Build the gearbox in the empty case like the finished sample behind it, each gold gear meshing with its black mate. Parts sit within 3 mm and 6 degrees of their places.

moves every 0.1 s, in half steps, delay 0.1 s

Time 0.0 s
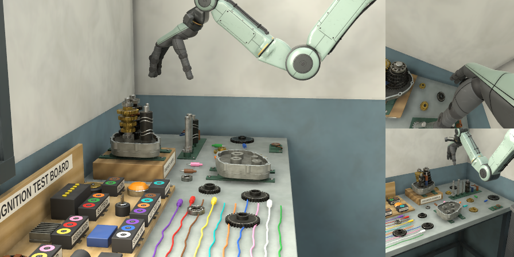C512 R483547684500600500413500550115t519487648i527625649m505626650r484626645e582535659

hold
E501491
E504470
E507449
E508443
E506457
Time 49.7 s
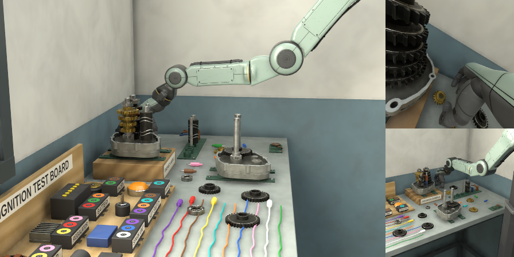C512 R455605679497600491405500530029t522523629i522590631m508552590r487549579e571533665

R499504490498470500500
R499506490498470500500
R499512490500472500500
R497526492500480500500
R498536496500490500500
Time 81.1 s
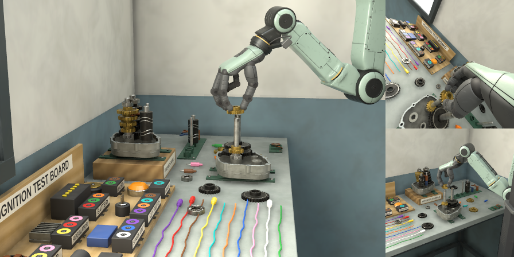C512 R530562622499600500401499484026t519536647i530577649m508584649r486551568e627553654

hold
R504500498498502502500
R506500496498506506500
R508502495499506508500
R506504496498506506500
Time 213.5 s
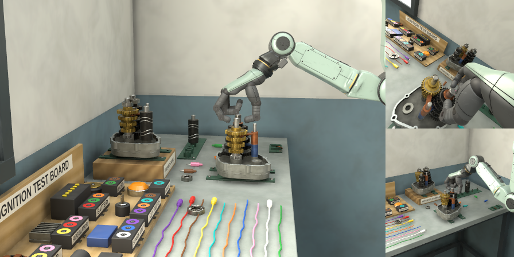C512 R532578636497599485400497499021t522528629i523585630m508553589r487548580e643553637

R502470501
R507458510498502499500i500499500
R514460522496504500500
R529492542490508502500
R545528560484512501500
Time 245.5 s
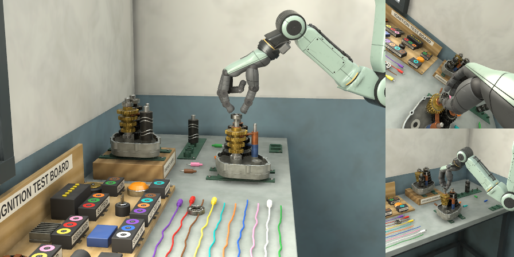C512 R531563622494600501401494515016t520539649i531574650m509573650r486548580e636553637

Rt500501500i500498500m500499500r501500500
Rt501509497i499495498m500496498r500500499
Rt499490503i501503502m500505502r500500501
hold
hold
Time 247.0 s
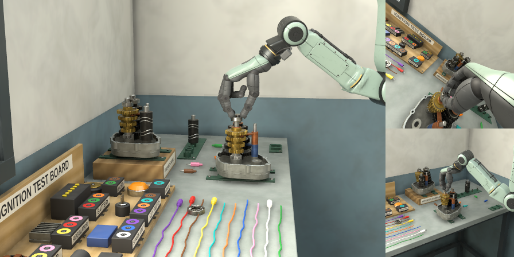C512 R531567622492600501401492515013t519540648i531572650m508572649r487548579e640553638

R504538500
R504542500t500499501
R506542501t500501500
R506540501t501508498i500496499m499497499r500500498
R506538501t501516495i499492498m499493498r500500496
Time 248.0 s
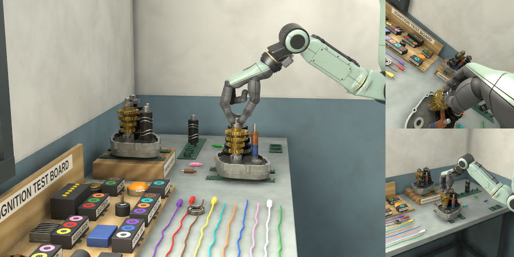C512 R532571622491600500402491515004t520547647i531574650m508566646r487548574e643552639

R496512500t500497500i499501499m500509502r500500502
R494492499t500482502i500512500m500520503r500500506
R494466499t499476502i500515500m500522503r500500507
R487464481501498498500t500478502i500514501m500517502
R478494448499494497500t500489500m500507500
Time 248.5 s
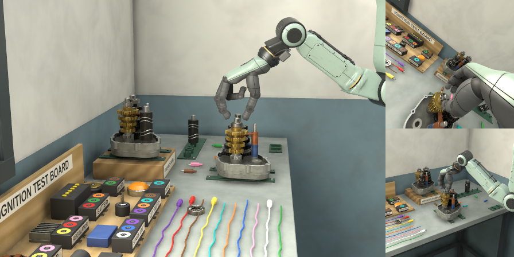C512 R530566621493600501401493515038t519529649i531586650m508586650r487548579e640553638

R468524426499490497500t500497500i500502500m500502500
R463540417501488498500
R461546416501488498500
R463548417499488497500
R465548418498490499500
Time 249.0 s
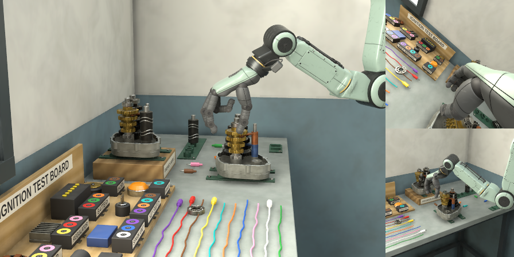C512 R522574601496600501400496505048t520522649i531590650m508590650r487548580e629552634

R465548418498490499500
R463548417498488499500
R461548416498488499500
R463548417498488499500
R463548417498488499500
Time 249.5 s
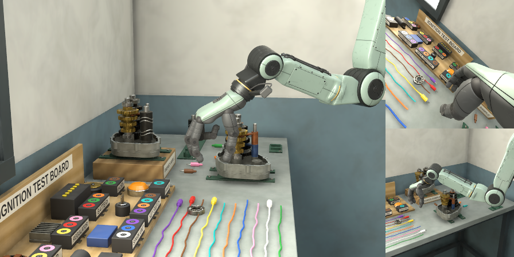C512 R512588578498600501400498495048t520522649i531590650m508590650r487548580e617550626

R463548417498490499500
R463548417498490499500
R468542426497490501500
R474532442497492501500
R484520464497494501500
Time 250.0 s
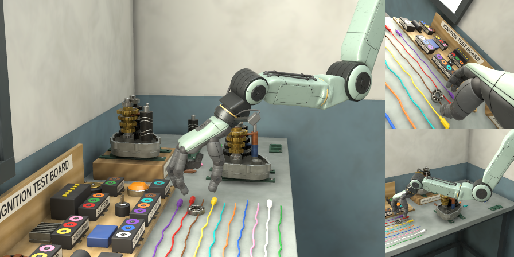C512 R503600557500600501401500485048t520522649i531590650m508590650r487548580e604544615

R491508485
hold
hold
hold
R504520502
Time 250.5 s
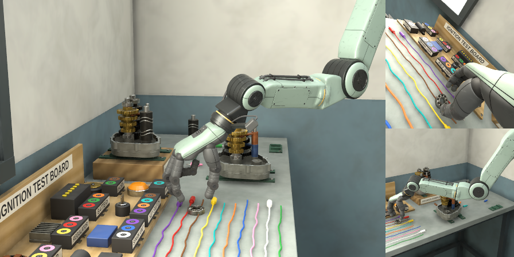C512 R501602553500600500401500483048t520522649i531590650m508590650r487548580e601542612

R507536503
R507536503
R504526502
R502516501
hold
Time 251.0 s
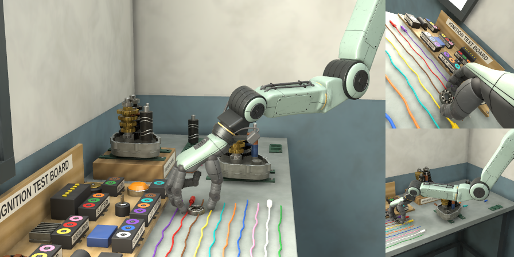C512 R502609554500600500401500483048t520522649i531590650m508590650r487548580e602543612

hold
R500500500t500503500i500499500m500499500
Rt500506500i500495500m500495500
hold
Rt500505500i500495500m500495500
Rt500504500i500495500m500495500
Rt500504500m500495500
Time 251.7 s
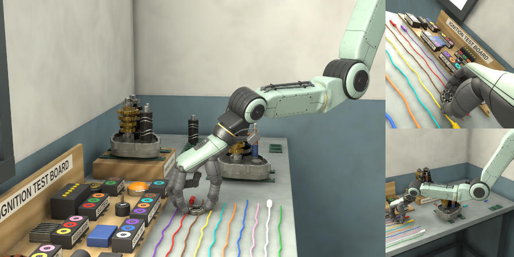C512 R502609554500600499401500483038t519528649i531584650m508585650r487548580e602543612

Rt500499500i500501500m500495500
Rt500504499i500499500m500499500
Rt501511498i499495499m500497499r500500497
Rt501517496i499493498m500496497r500500496
Rt501512498i499495499m500496498
Rt501513497i499493498m500494498r500500496
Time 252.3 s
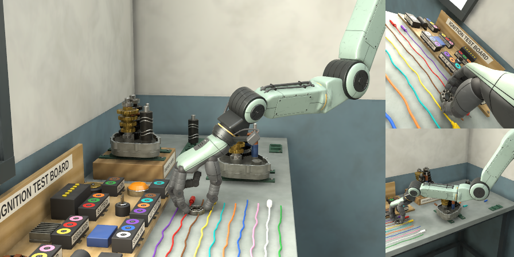C512 R502609554500600499401500483034t520529649i531583650m508582650r487548577e602543612

Ri499493499
Rr500500497
Rr500501497
R500496500t501513497i499492498m500493498r500501497
R500480500t501514497r500501497
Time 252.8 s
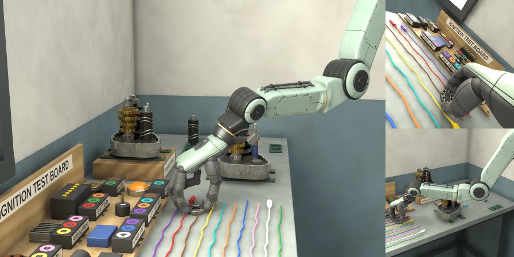C512 R502609554500600499401500483034t520530648i531583650m508582650r487549572e602543612

R501458503r500501497
R505434513500502500500
R512420532t501516497m500493498r500501498
R521428556501504498500t501517496i499491498r500502499
R529444577501506498500
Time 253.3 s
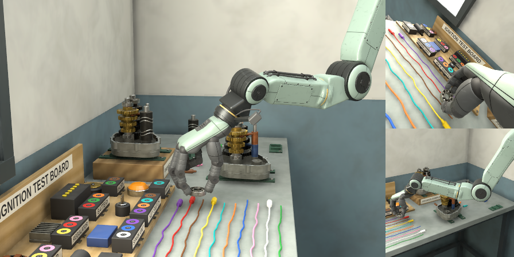C512 R503596557499600499401499484033t519530649i531582650m508582650r487550568e604544615

R532452588500506500500m500492498
R533454590500506500500
R533454590503506499500
R533454590503506499500
R532454589501506498500
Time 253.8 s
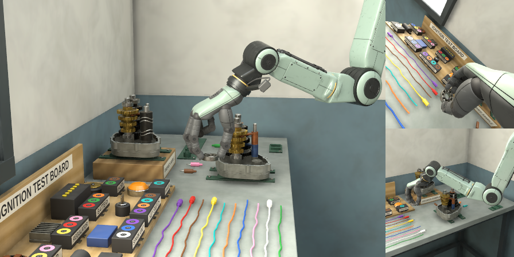C512 R512582580499600499401499490033t519530649i531582650m508582650r487552568e615549626

R532454588501506498500
R533452590501506498500
R533454590501506498500
R532454588503506499500
R532452588503506499500
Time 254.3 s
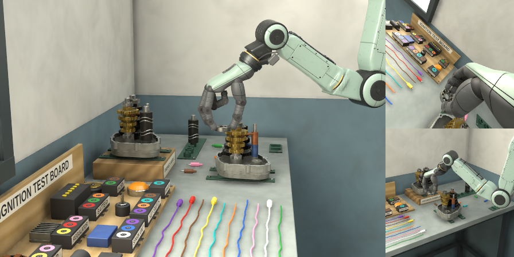C512 R521569604499600499400499495033t519530649i531582650m508582650r487552568e624552633

R532452589501506498500
R532456589501506498500
R533470590503506499500
R531490585503506499500
R522520558
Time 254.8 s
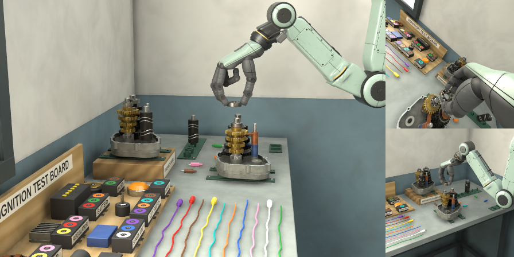C512 R530558628499600499400499500033t519530649i531582650m508582650r487552568e630552637

R510540527501502498500
R501532507
R500512500
R500502500
hold
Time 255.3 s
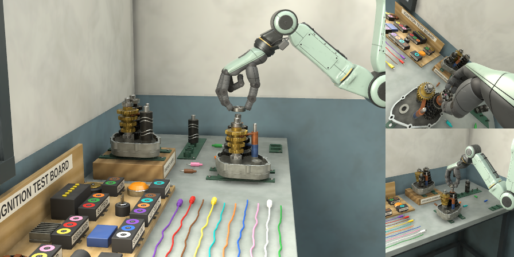C512 R533563636500600499400500502033t519530649i531582650m508582650r487552568e636553638

hold
R498504499501500498500
R497508501
R497508501501500498500
R500508500
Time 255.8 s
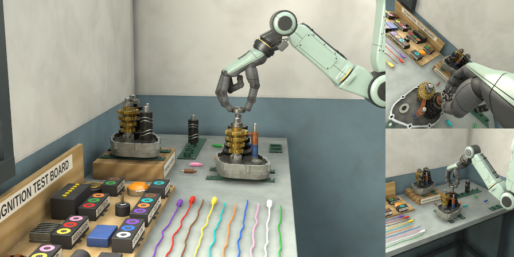C512 R533564636500600500400500502033t519530649i531582650m508582650r487552568e635553638

R501508498
R500508500
R500504500
Rt503517496i499492498m500492497
hold
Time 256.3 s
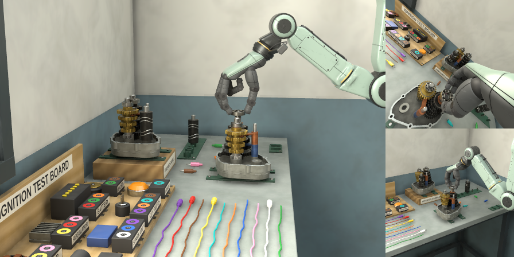C512 R533566636501600500400501502033t519530649i531582650m508582650r487552568e636553638

hold
R500502500t501509498i499496499m500496498
Rt499500500i499500500m500500501
Ri500501500m500501500
Rt499500500m500501500
Rt500499500i500501500m500501500
Ri500501500m500501500
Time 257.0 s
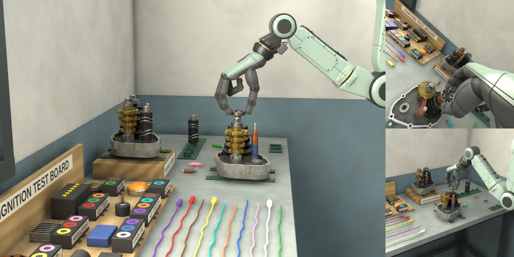C512 R533566636501600500400501502037t519528649i531584650m508584650r487552568e636553638

Rt500498500i500502500m500502500
Rm500503500
Rm500501500
Rr500498505
R500494500r500499506
R502482501499500502500r500499506
R502478501499500506500t500501500r500499506
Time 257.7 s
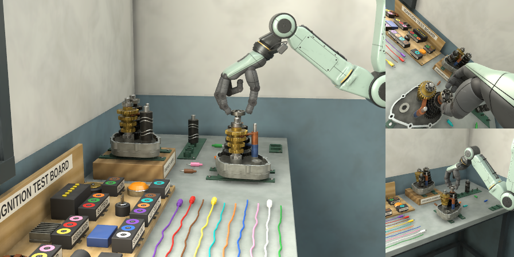C512 R533565636501600500400501502041t519526649i531586650m508586650r487551573e636553638

R503482499501500512500r500498505
R504488500501500512500r500498505
R503494499499500506500
hold
hold
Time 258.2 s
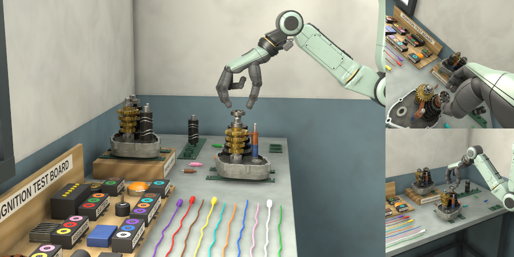C512 R533562636493600500400493502040t519527649i531586650m508585650r487548580e640553637

hold
Rt500504500i500497500m500496500
R502500501t500508500i500493500m500493500
Rt500506500i500490500m500490500
Rt500505500i500495500m500495500
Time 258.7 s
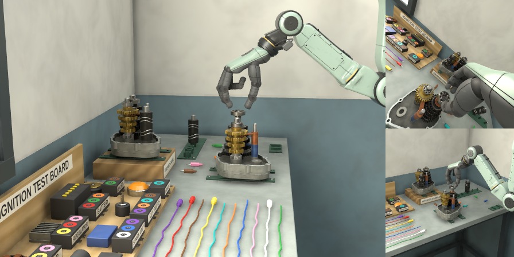C512 R533562636494600500400494502030t519532649i531581650m508581650r487548580e640553637

Rt500505500i500495500m500495500
Rt500504499m500497499
Rt502520494i498489497m499489496r500500497
Rt500501500i499499500m500499500r500501500
Rt501512496i499494498m500495498r500500498
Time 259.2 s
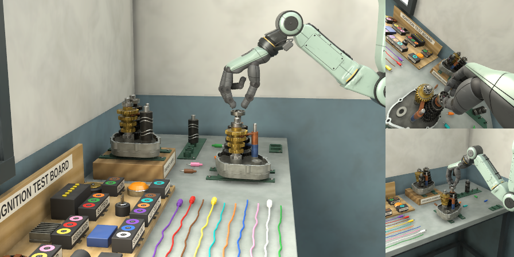C512 R533562636494600500400494502006t520545646i530571649m508570648r487548578e640553637

Rt499491503i501504502m501505502r500500502
Ri501503501
hold
hold
hold
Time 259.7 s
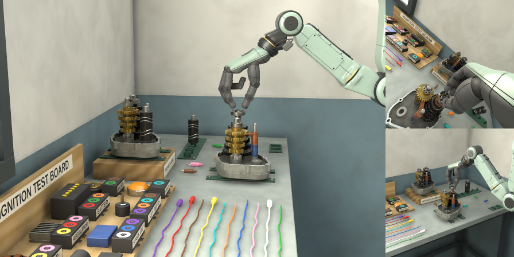C512 R533562636494600500400494502017t520538649i531574650m508574650r487549580e640553637

R500502500
R500508500
R500514500
R502516501
R503516499
R504522500
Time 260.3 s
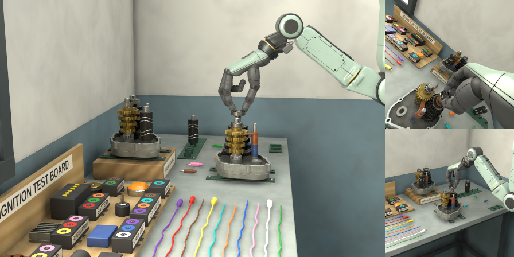C512 R533564636493600500400493502017t520538649i531574650m508574650r487549580e641553637

R504528500
R504532500t500499500
R502538501i500499500
R504540502
R504540500m499500501
